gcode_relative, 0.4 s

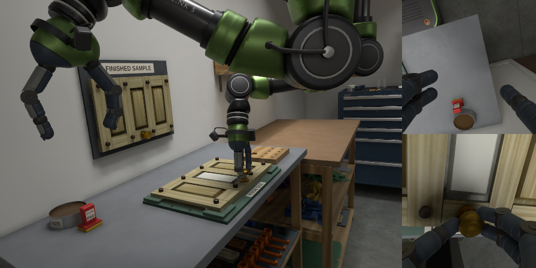R 339 -9 51, 5 -24 -97, 24 -94 25, 20, tips 0 -18 144, 12 18 146, -12 20 146. L 390 440 272, 0 0 -100, 36 93 0, 74, tips 0 46 146, 12 -45 147, -12 -45 146. Base. Camera 3 678 320, 56 -81 -19, -83 -55 -9

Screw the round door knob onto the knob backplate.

T1 G91 G1 X2.0 Y-0.1 Z0.4 A0.2 B-0.3 C-41.9 S5.5
T2 G91 G1 X0.0 Y0.0 Z0.0 A0.0 B0.0 C0.0 S74.3
